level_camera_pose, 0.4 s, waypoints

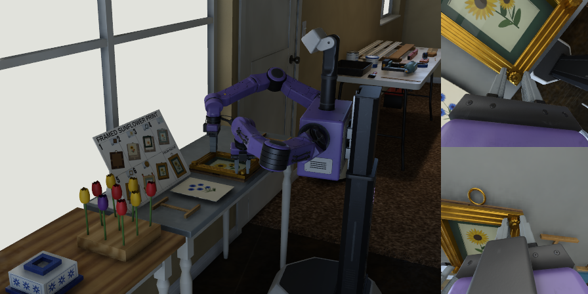R -28 833 2324, 0 100 0, 14 0 99, 24. L 92 832 2064, 0 95 30, 100 0 -2, 34. Base. Camera 881, 0 34 94, 100 0 0
R493708831500600500514500599024 L523708766500595530600500498034 B500500500

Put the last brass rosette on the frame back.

R492709831500600500514500599013 L522708766494596527597500523034
